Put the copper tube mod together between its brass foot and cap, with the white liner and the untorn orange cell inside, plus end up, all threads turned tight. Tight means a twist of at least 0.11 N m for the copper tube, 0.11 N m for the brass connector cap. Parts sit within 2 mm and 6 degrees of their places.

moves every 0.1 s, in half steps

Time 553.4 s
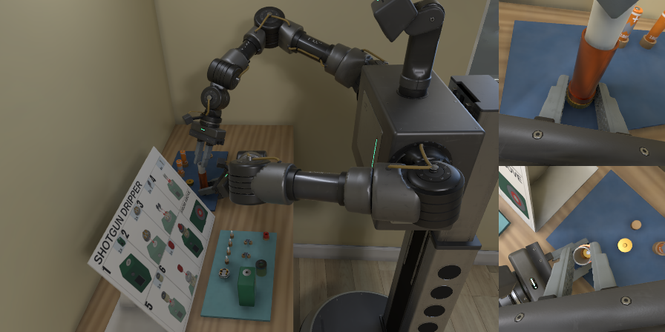C536 R450686504472589463422501562021e509599572 L449711506418547532536500593033e492643427

R500510500
R500512500
R500512500
R500510500
R501510498
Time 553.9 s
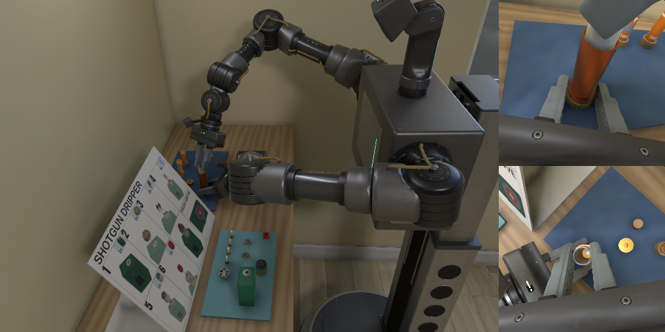C536 R450689504472588463422501562021e509601572 L449711506418547532536500593033e492643427

R501510498
R500510500
R500510500
R500510500502500501511
hold
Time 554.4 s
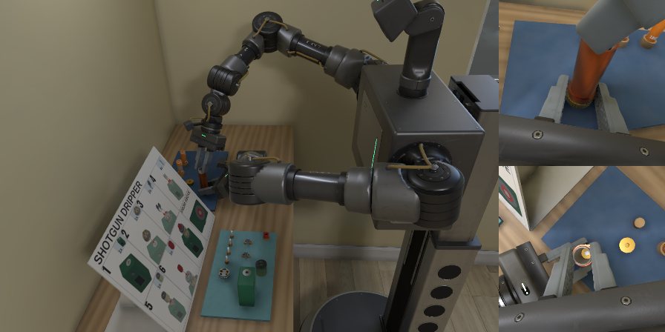C536 R450691504471589464422500562021e508603572 L449711506418547532536500593033e492643427

R501500498500500500500
hold
hold
R500500500
hold
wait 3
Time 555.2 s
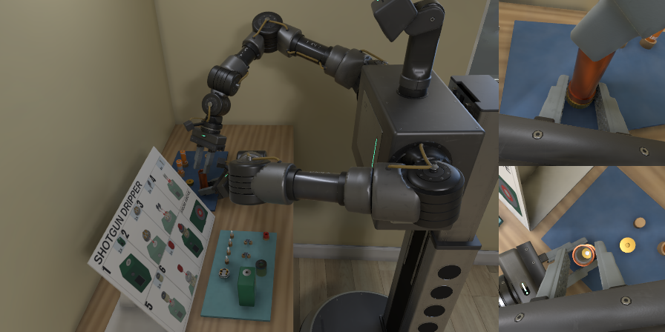C536 R450691504471589463422501562032e508603572 L449711506418547532536500593033e492643427

R497490503500508500500
R494480508500518500500
R486478520500530500500
R478486536500536500503
R468494554500540500500
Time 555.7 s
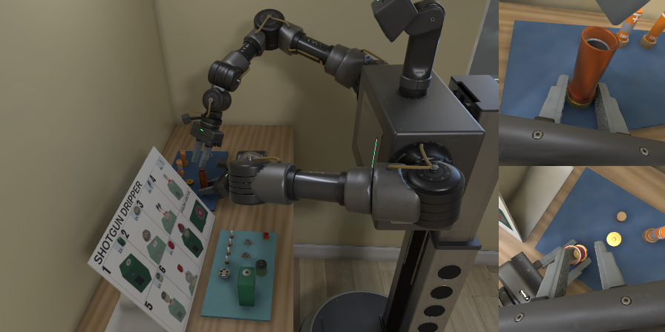C536 R447688510464588470437501578033e509601573 L449711506418547532536500593033e492643427

R461498569502540501500
R462500572502540501500
R464502569500540500500
R464504563500540500500e500502500
R464504563501540498500e497500495
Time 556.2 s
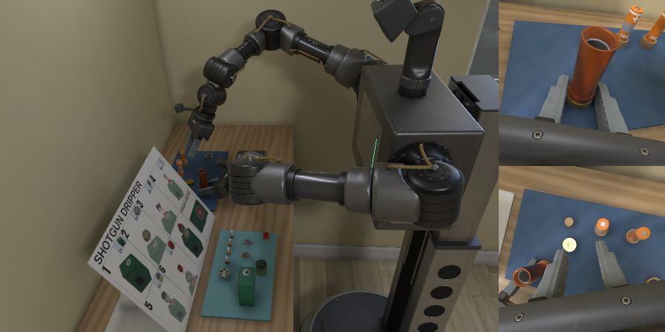C536 R437688527456589485468501595035e511602575 L449711506418547532536500593033e492643427

R463504568503540500500e495502493
R462506572502538501503e495506496
R464510569502540501500e493516496
R470512558500540500500e490528497
R481514539500538500500e486528491
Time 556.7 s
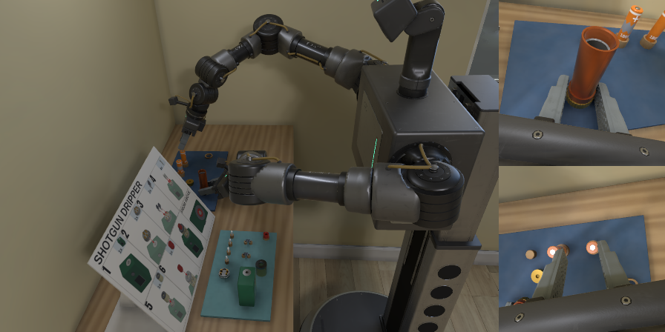C536 R428690544454589501503501600038e509606574 L449711506418547532536500593033e492643427

R489516522502534501500
R495508509502522501500
hold
hold
hold
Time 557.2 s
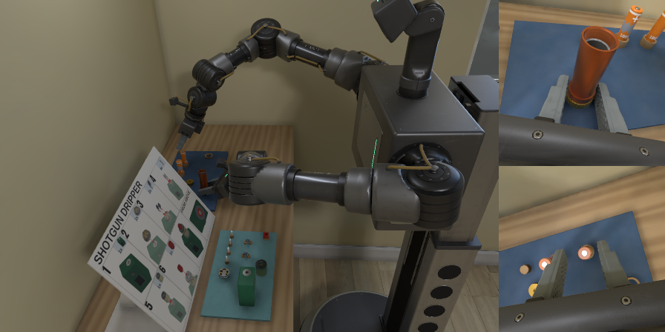C536 R427692546454589507516500599038e507608572 L449711506418547532536500593033e492643427

R500518500500500500494
R497534500500500500489
R497540500
R499534502
R500518500
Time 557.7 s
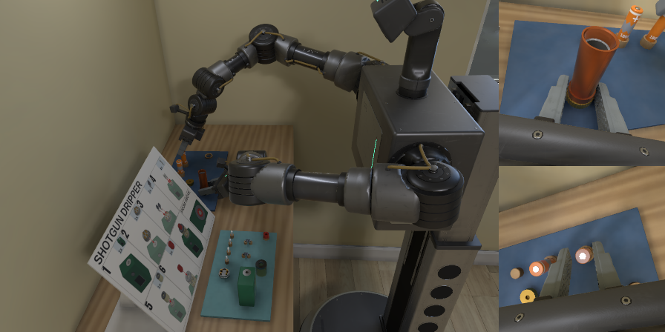C536 R427700546454589507516500599027e506612572 L449711506418547532536500593033e492643427

hold
R500500500
R500500500500498500487
hold
hold
hold
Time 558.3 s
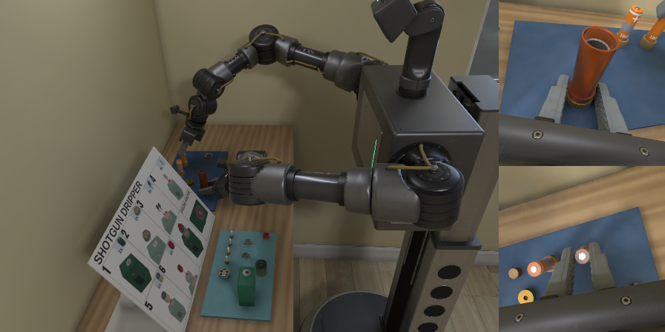C536 R427700546454589507515500599017e506613572 L449711506418547532536500593033e492643427

hold
hold
R500500500500500500496
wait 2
R501476498
R501454498
R501450496502492501500
R505462488502480501500
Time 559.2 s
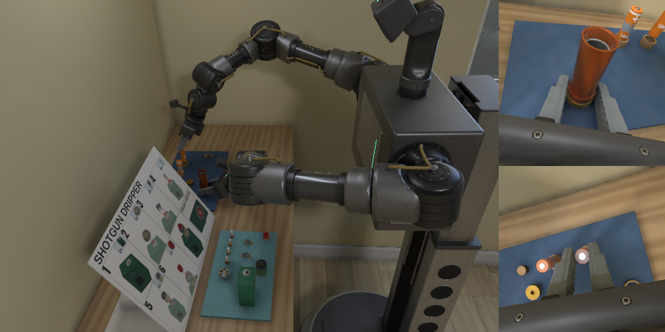C536 R427693545454588506513500599017e507609573 L449711506418547532536500593033e492643427

R513470475500470500500
R520468460498464499500
R531466440498460499500
R537466427500460500500e510470503
R538470428500462500500
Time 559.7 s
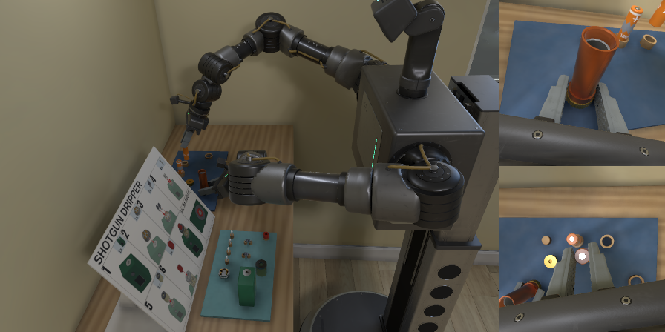C536 R433685534454588492482500598017e511604576 L449711506418547532536500593033e492643427

R536474434500460500500
R535476438498460499500
R535476438498460499500
R539476431501462498500
R541476425501462498500
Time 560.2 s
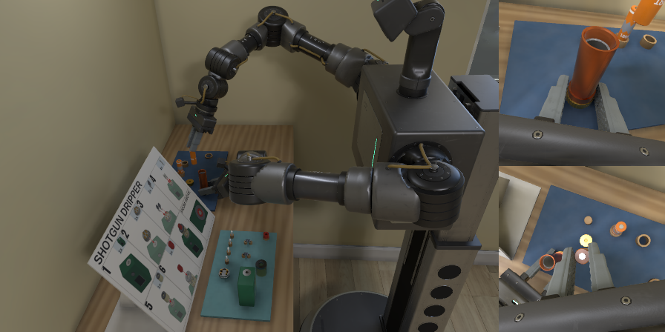C536 R442679517460589477450500586017e512599575 L449711506418547532536500593033e492643427

R539480431500460500500
R533488444498460499500
R523500462498462499500e498496493
R513508477500466500500
R506508489500478500500
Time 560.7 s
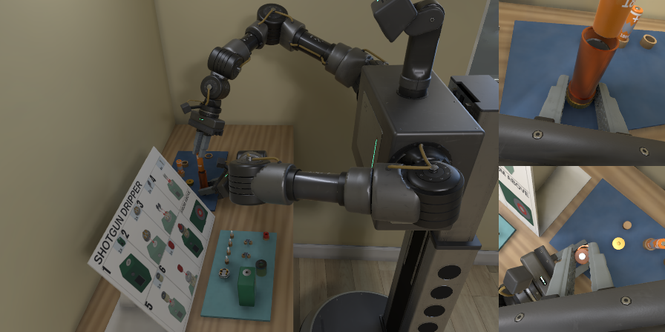C536 R450677504470589465424500565017e511597573 L449711506418547532536500593033e492643427

hold
hold
hold
R500502500
R500506503
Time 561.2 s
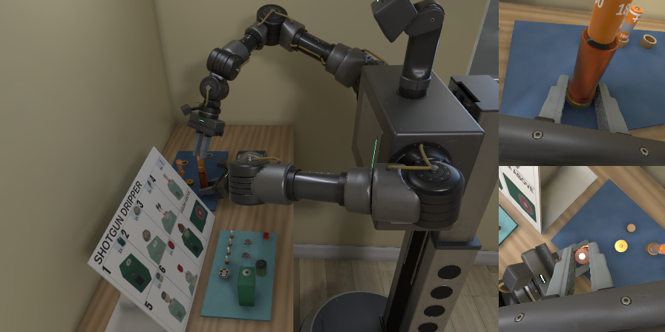C536 R450678504471589464422500562017e511598573 L449711506418547532536500593033e492643427

R500510503
R502512501
R500510500
R500510500
R500510500
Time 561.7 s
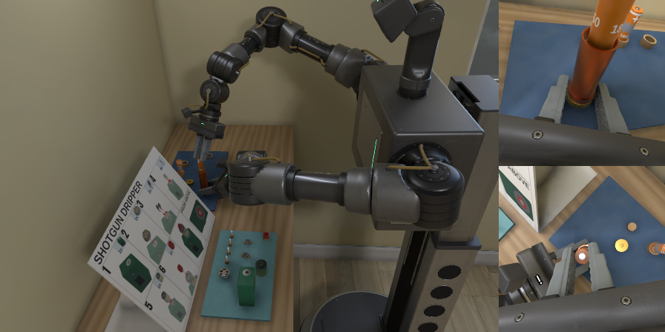C536 R450681504471589464422500562017e510599573 L449711506418547532536500593033e492643427

R501512498
R500510500
R500510500
R500510500
R500512500
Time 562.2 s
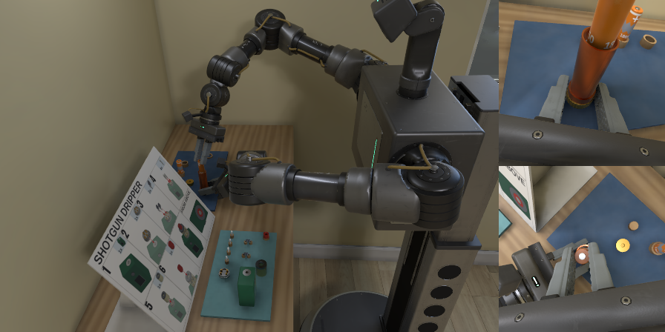C536 R450683504471589464422500562017e510601573 L449711506418547532536500593033e492643427

R500510500
R501510498
R501510498
R501512498
R500510500499500502500
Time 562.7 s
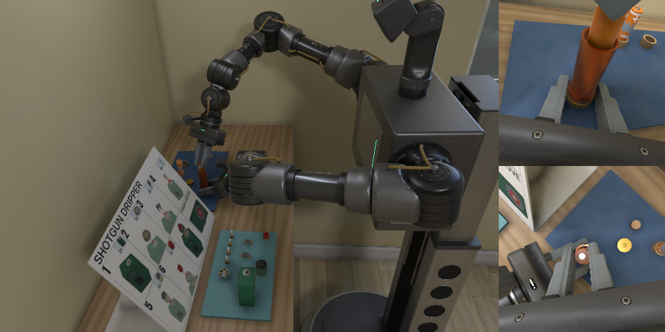C536 R450686504471589464422500562017e509603573 L449711506418547532536500593033e492643427

R500510500
R500510500
R500510500
R500510500
R500510500
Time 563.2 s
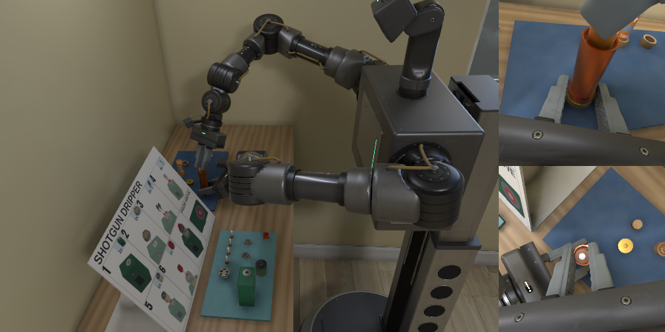C536 R450689504471588463422500562017e509605573 L449711506418547532536500593033e492643427

R500512500
R500512500
R501508498500500500511
hold
hold
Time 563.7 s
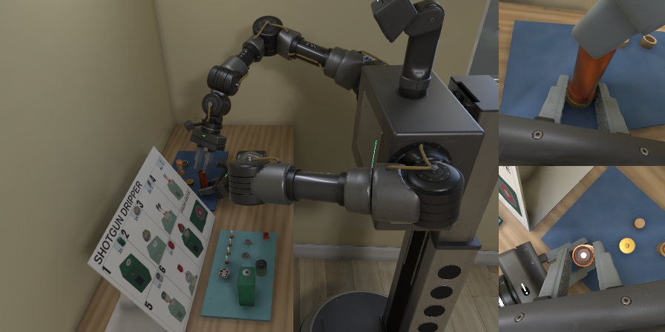C536 R450691504471588463422500562028e508607573 L449711506418547532536500593033e492643427

R500500500
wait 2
R499490502500508497500
R497482503501516493503
R495480506502526491500
R491486508502532488500
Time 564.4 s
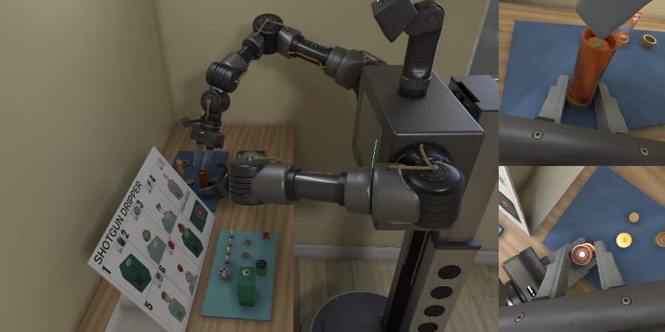C536 R449688505470590468431503572031e508605572 L449711506418547532536500593033e492643427

R484492513503536487500
R479494516503536487503e487484471
R474496520503536487500
R469498522503536487500
R472500521503536487500
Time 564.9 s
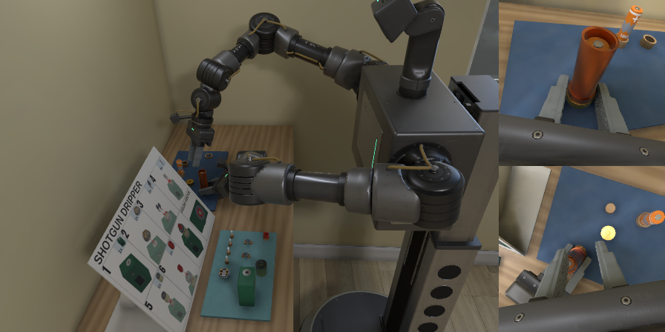C536 R443687510473594479458508590034e505602566 L449711506418547532536500593033e492643427

R478502518503536487503
R483506514502536488500
R485510511502536488500
R488512511503536487500
R488514511503536487503
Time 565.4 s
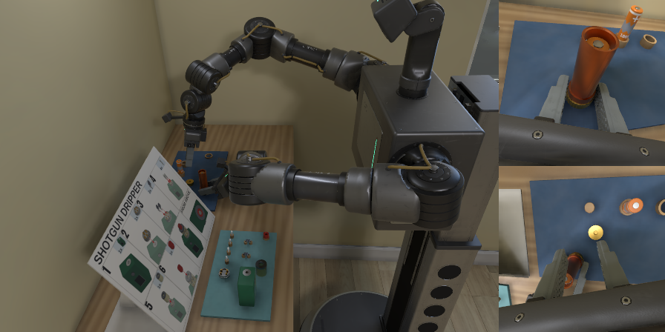C536 R439689514479597488490510599040e501603559 L449711506418547532536500593033e492643427

R490518510503536487500
R492520509503536487500
R494524508503536487500
R495526506503536487504
R498528506503536487500
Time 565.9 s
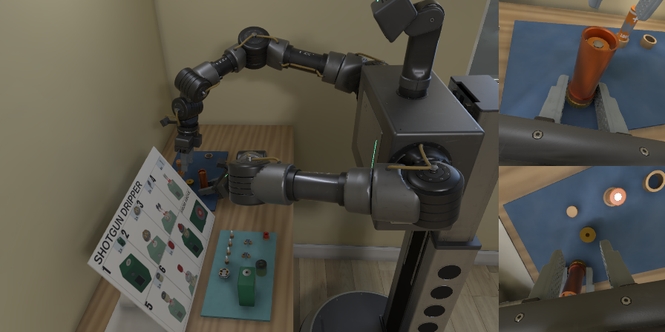C536 R437695516488599495522507597044e496608550 L449711506418547532536500593033e492643427

R499530504503536487500
R499534504502536488500
R500538503502536488503
R503534500502536488500
R503530500502532488500
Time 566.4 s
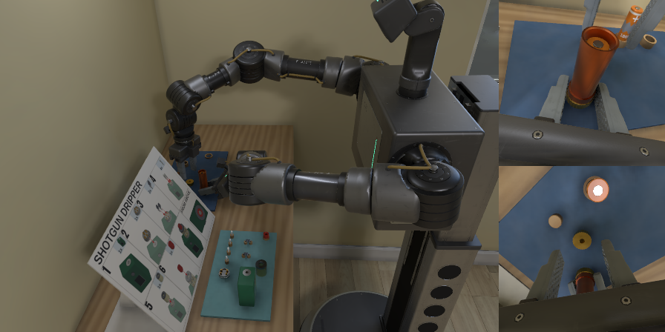C536 R437704516498600499552502585047e493616541 L449711506418547532536500593033e492643427

R503518500501520493500
hold
hold
R499516502502498501494
R496532502503498500489
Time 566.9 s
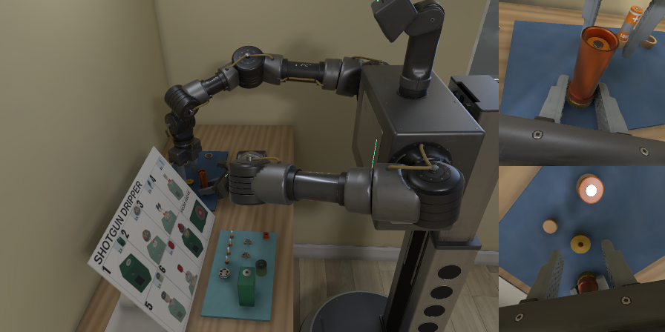C536 R437708517500600500557500582047e492619538 L449711506418547532536500593033e492643427

R497538500
R498528499
R500518500
R500506500
hold
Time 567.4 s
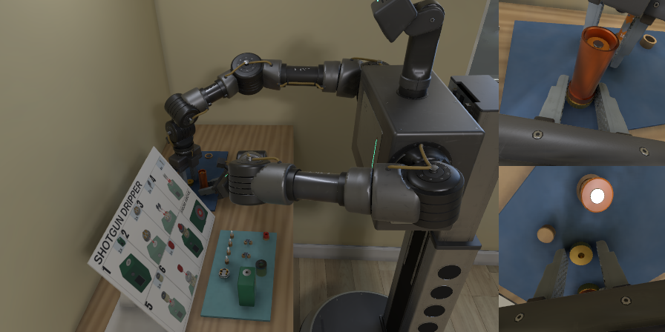C536 R437713517500600501557499582036e491623536 L449711506418547532536500593033e492643427

R500498500499500502486
hold
R500500500
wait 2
R501500498500500500495
hold
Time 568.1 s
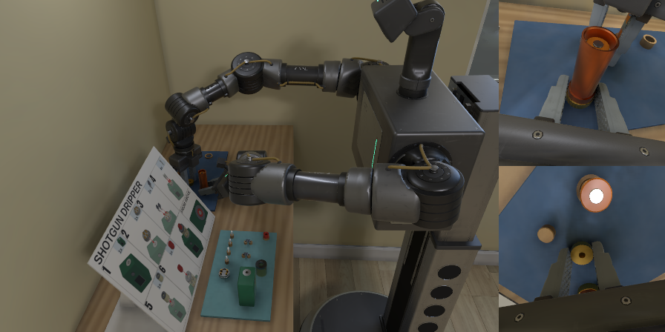C536 R437713517500600500557500582026e491623537 L449711506418547532536500593033e492643427

R500500500
hold
hold
R500490500
R500476500500492500500
R498460499500458500500
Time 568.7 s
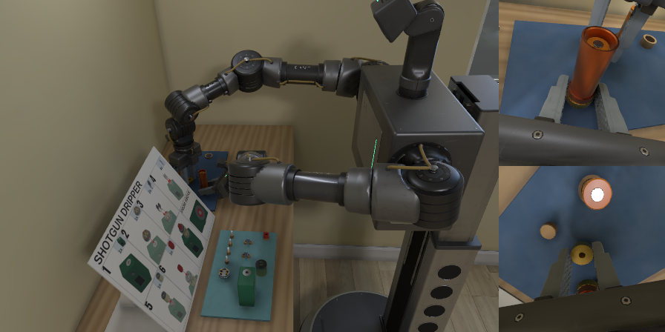C536 R437710517500600500553500585026e491622537 L449711506418547532536500593033e492643427

R500450500500420500500e504446495
R501442498501396498500e506434492
R501436498501386498500e509436495
R504436495498382499500e510446498
R509438492498382499500e512452505
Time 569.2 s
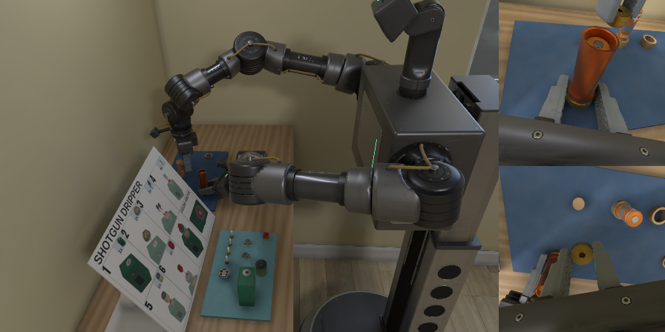C536 R437695516500600500462500592026e493607536 L449711506418547532536500593033e492643427

R520444485498380499500e513448506
R530454476500382500500e514454509
R539470468500382500500e515458510
R546488463500382500500e511472512
R544502466500382497500e508482506
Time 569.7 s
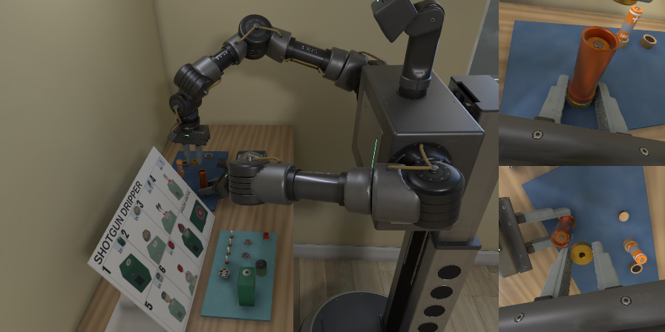C536 R446687509500600500401500513026e497596539 L449711506418547532536500593033e492643427

R535510469498386499500
R523514478498402499500
R512516489500424500500
R505512497500458500500
R503504500500484500500
